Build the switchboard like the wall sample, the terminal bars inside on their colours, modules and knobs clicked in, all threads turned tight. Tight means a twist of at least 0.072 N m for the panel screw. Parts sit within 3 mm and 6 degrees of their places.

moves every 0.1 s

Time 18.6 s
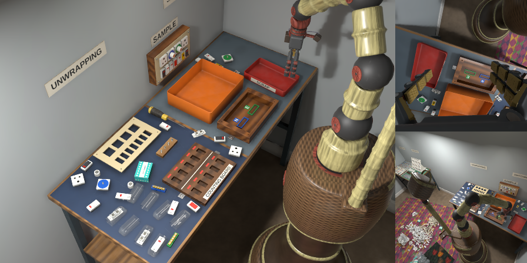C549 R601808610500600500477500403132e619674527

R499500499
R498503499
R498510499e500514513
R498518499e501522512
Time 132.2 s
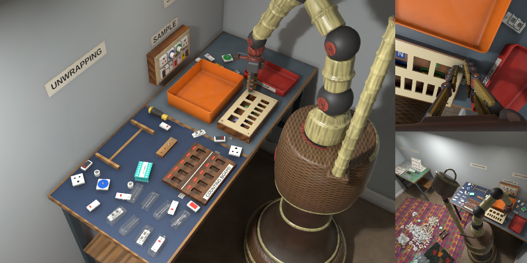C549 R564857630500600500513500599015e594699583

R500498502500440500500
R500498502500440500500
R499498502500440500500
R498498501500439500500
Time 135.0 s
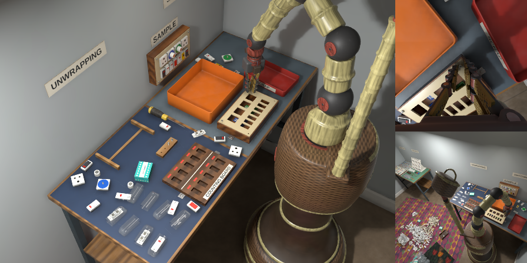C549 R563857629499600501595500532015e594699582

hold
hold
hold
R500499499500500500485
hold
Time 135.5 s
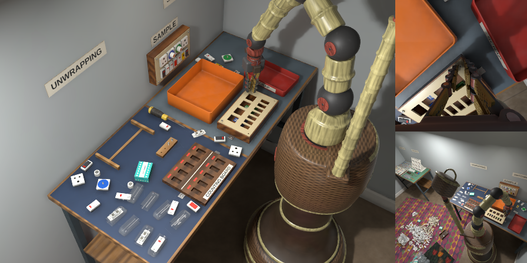C549 R563857629500600500595500531015e594699582

R500499499500501500500
hold
hold
R500498499501503500500
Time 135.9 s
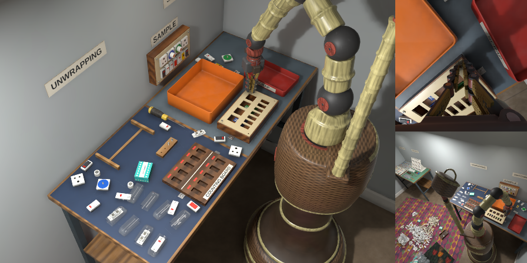C549 R563858629500600500595500530008e593699583

R500498498501514500500
R499498498500526500500
R498498499500542501500
R498498499500553501500
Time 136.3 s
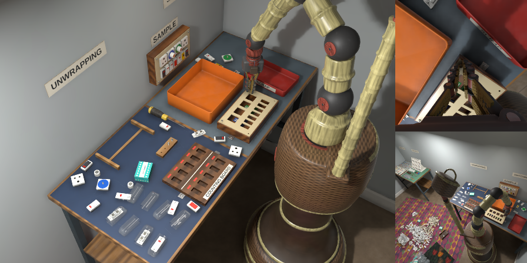C549 R562858628500600500600500497007e593699582

R497498499500560500500
R497498500500561500500
R498498500500561501500
R498498501500561501500
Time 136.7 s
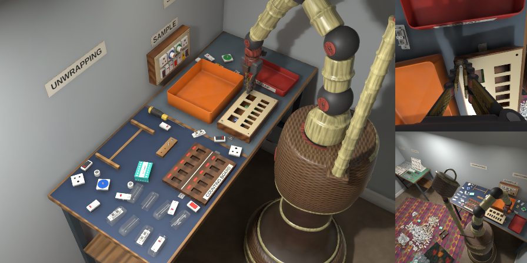C549 R561858629500600500565500424007e592700582

R499498501500562501500
R499498502500562500500
R500498502500561500500
R500498502500561500500
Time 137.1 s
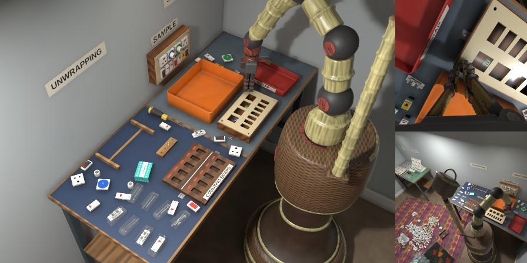C549 R561858630501600500486500401007e592700583

R501498501500561501500
R502498501500562501500
R502498501500562501500
R503498500500562500500
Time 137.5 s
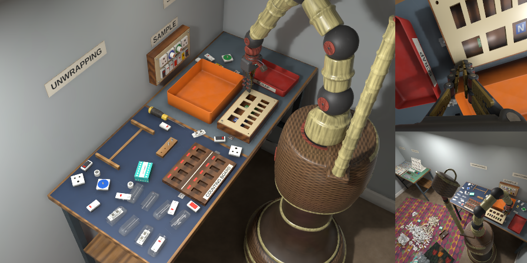C549 R562858631500600500416500445007e592700584

R503498500500561500500
R503498499500561500500
R503498499500561500500
R503498498500562500500
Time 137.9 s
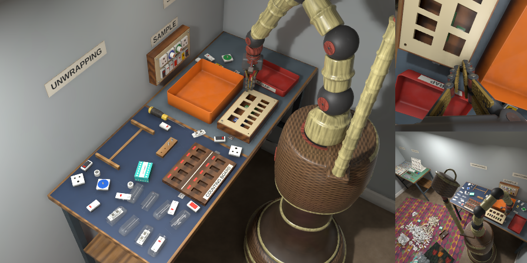C549 R563858632500600500403500526007e593700584

R503498497500562500500
R502498497500562500500
R502498497500561500500
R501498496500561500500
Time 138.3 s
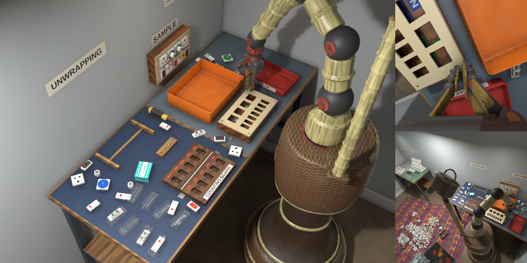C549 R564858631500600500456500590007e594700584

R501498496500562500500
R500498496500562501500
R500498496500562501500
R499498496500557501500
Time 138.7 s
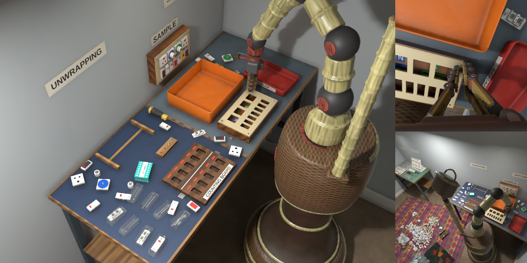C549 R564858629500600500538500592007e594700583

R499498497500538500500
hold
R500498499500503501500
hold
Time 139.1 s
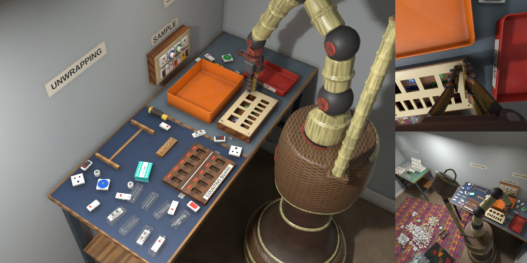C549 R564858629500600500567500574007e594699583

hold
hold
R501498499500500500510
R501497499500500500508
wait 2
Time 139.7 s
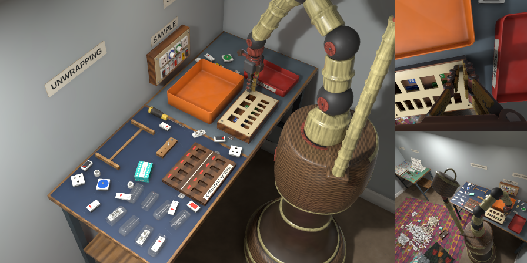C549 R564857629500600500567500574011e594699583

hold
hold
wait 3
R500498499
R501497499500491500500
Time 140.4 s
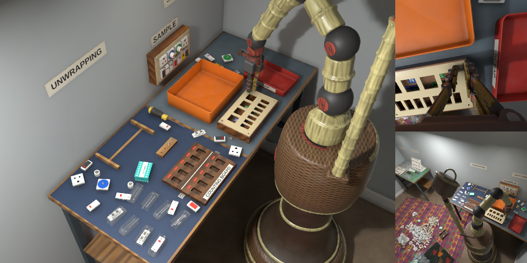C549 R564857629500600500567500574015e594699583

R501498500500475500500
R502498501500459500500
R501499502500448500500
R501498502501442501500
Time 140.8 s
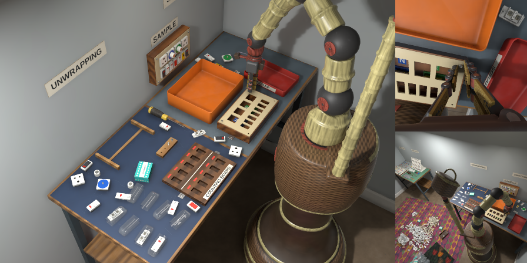C549 R564857630500600499524501597015e594699583

R500498502500439501500
R500498502500439500500
R499498502500439500500
R499498501501440500500
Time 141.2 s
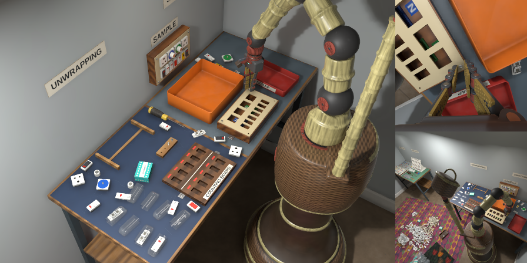C549 R563857631500600499443501582015e594700584

R498498501501440500500
R498498500500439500500
R497498499500439500500
R497499499500439500500
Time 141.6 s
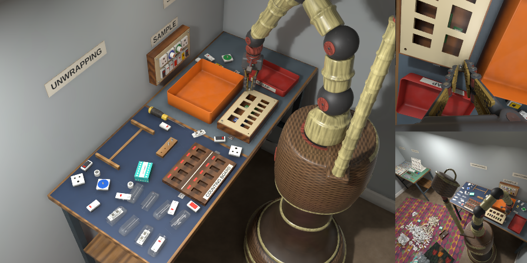C549 R562857632500600500401500513015e593700584

R498499498500440500500
R498498497500440500500
R498498497500440500500
R498498497500439500500
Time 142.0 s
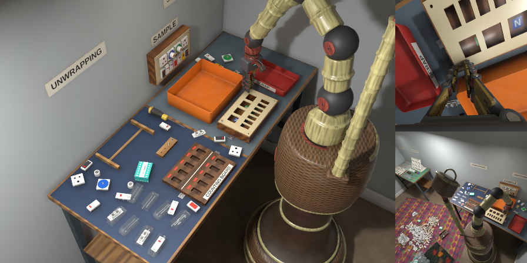C549 R561857631500600500424500435015e592700583

R499499496500439500500
R500498496500439500500
R501498495500440500500
R501498496500440501500
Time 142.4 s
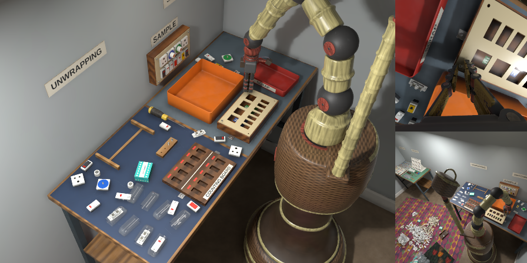C549 R561857630501600500498500400015e592700583

R502499496500439501500
R503499496501439500500
R503498497501439500500
R503498497500440500500
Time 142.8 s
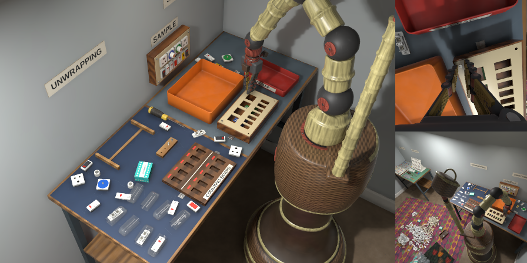C549 R561857629500600500573500432015e593699582

R504498498500440500500
R504499498500439500500
R504500499500439500500
R503500499500452500500
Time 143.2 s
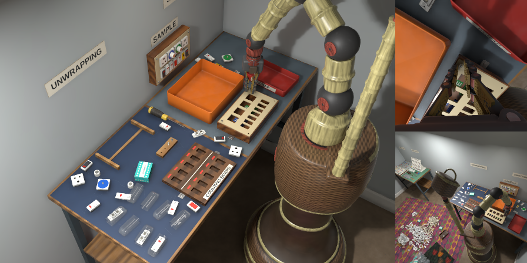C549 R563857628500600500600500509015e593699582

R502500499500474500500
hold
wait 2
R501499499500501500492
R501499500500501500492
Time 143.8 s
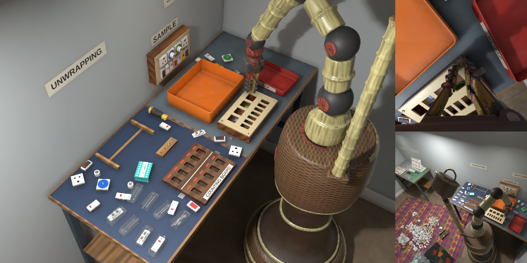C549 R563857628500600500595500531015e593699582

R501499500501501500485
hold
R500499498500502500500
R500498499500504500500
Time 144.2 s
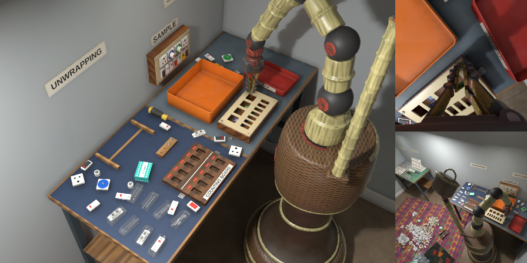C549 R563858629500600500595500530008e593699582

R500498498500514501500
R500498498500526501500
R499498498500542500500
R498498499500553500500
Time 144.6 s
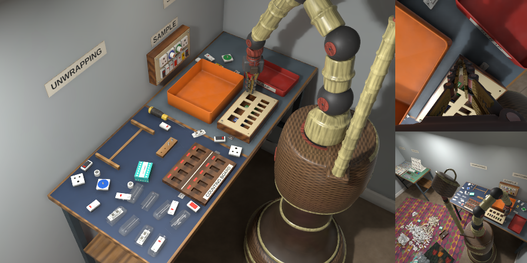C549 R562858629500600500600500497008e593699582

R498498499500559500500
R498498500500561500500
R498498500500561500500
R498498501500562501500
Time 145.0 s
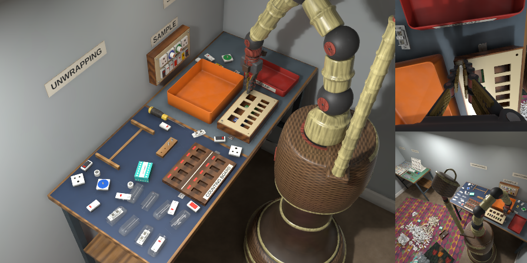C549 R561858629501600500565500424007e592700582

R499498501500562501500
R499498501500561501500
R500498501500561500500
R500498501500561500500
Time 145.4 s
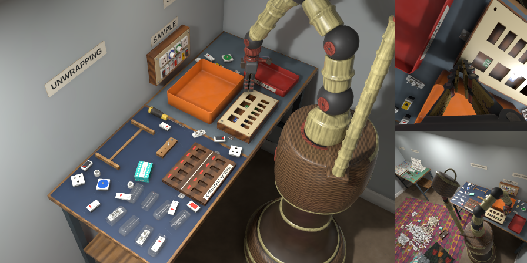C549 R561858630501600500486500401007e592700583

R501498501500562501500
R501498501500562501500
R502498501500561501500
R502498501500561500500
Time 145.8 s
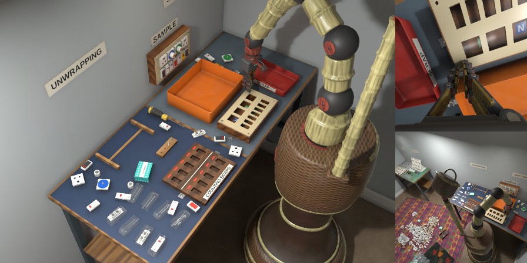C549 R562858631500600500416500445007e592700584

R503498500500562500500
R503498500500562500500
R503498499500561500500
R503498499500561500500
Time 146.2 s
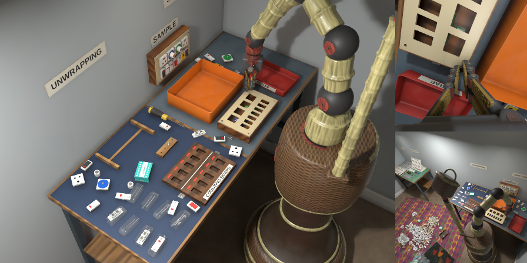C549 R563858632500600499404500526007e593700584

R503498498500562500500
R502498497500562500500
R502498497500561500500
R502498497500561500500
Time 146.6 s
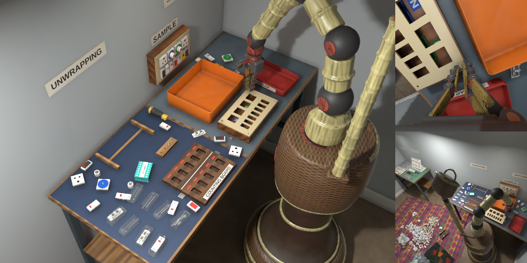C549 R564858631500600500456500590007e594700584

R501498496500562500500
R501498496500562500500
R500498496500562500500
R500498496500558501500
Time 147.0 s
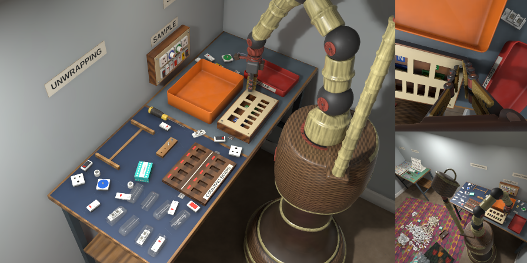C549 R564858629500600500539500592007e594700583

R500498497500538501500
hold
R501498499500503500500
hold
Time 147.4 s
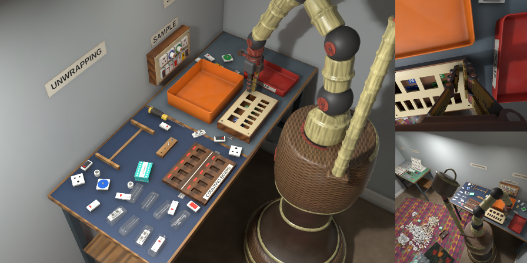C549 R564858629500600500567500574007e594699583

hold
hold
R501498499500500500510
R501497499
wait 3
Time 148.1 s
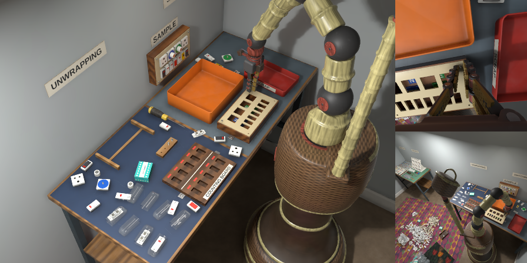C549 R564857629500600500567500574013e594699583

hold
hold
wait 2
R501498499
R501488499501499500500
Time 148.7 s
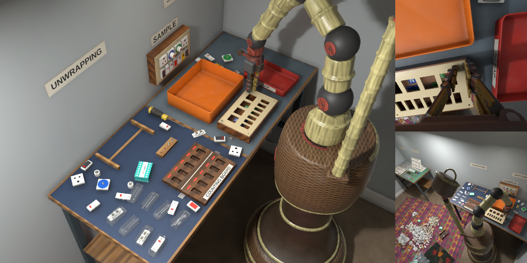C549 R564857629500600500567500574018e594699583

R501472499501498500500
R496460496500490500500
R490460490500476500500
R481470483500464500500
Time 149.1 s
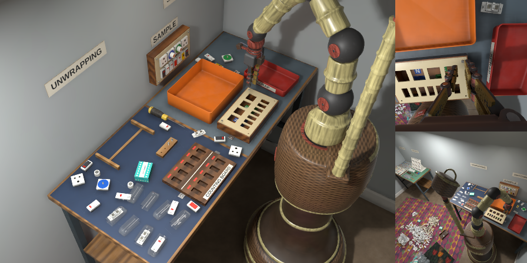C549 R562845628500600500555500583018e598692575

R475483478500458500500
R471494474499457500500
R469499474499458500500
R469499474499458500500
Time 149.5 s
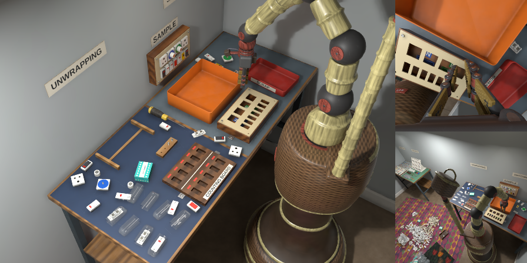C549 R551841619500600500500500600018e594690569

R470499473500458500500
R470498473500457501500
R470499473499458501500
R470499474499458501500
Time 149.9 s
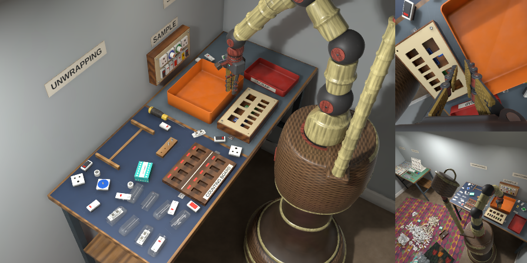C549 R538841608500600500444500583018e589691565

R470499474499458500500
R469499474500457501500
R469499474500458501500
R470499473499458501500
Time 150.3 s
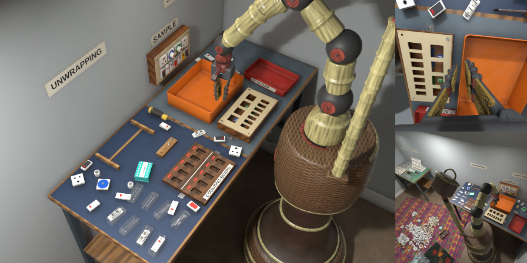C549 R526841598500600500407500538018e583692561

R470498474499458500500
R470499474499458500500
R470499474500458501500
R470499474499457501500
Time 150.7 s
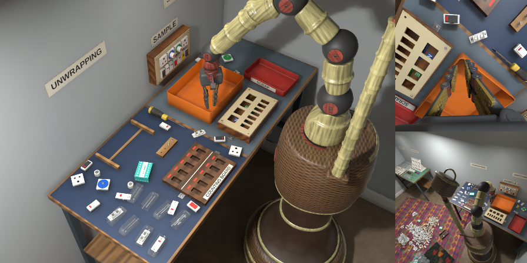C549 R514842587501600500402501480018e576694557

R470498474499457501500
R470499475499458500500
R470499475500458501500
R470499475500458501500
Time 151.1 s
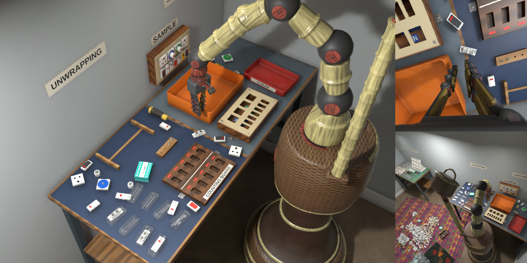C549 R501842577501600500430501428018e569697552

R470498474500458501500
R470499474499458500500
R470499475499457500500
R470499476499457501500
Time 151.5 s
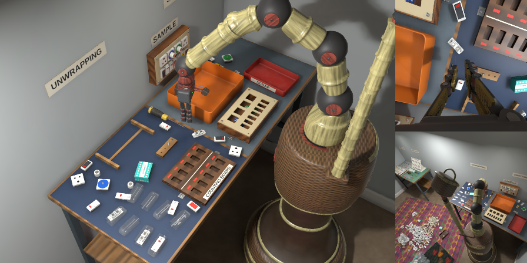C549 R489842566501600500482501402018e562700548

R471499475500458501500
R471499475500458501500
R471500475500457501500
R472505477499457500500
